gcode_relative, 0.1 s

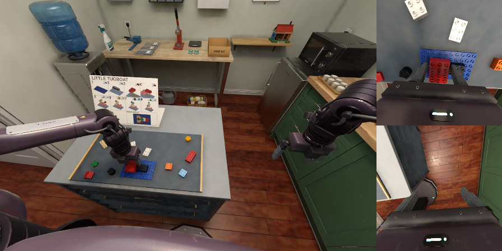R 439 -334 206, 0 0 -100, 0 -100 0, 110. L 391 331 52, -1 0 -100, 5 -100 0, 58. Base. Camera 133 13 668, 66 10 -75, 16 -99 0

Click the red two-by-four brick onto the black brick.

T2 G91 G1 X0.1 Y0.4 Z5.0
